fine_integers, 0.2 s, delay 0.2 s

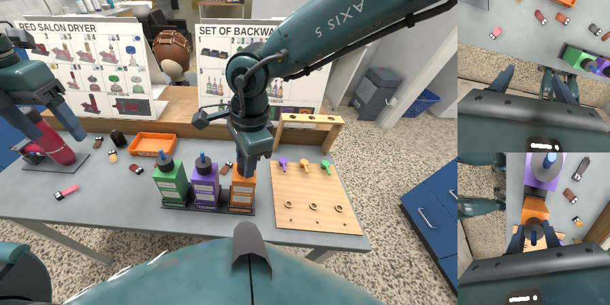R 366 -7 160, 0 -2 -100, 91 41 -1, 35. L 331 351 257, 1 0 -100, 6 -100 0, 76. Base. Head 5 46. Camera 109 7 465, 69 6 -72, 9 -100 0
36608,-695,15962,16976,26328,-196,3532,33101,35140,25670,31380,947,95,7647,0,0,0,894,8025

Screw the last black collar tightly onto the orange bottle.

36683,-682,15971,16928,26277,-111,4732,33115,35140,25659,31379,949,90,7647,-18,-19,0,896,8025
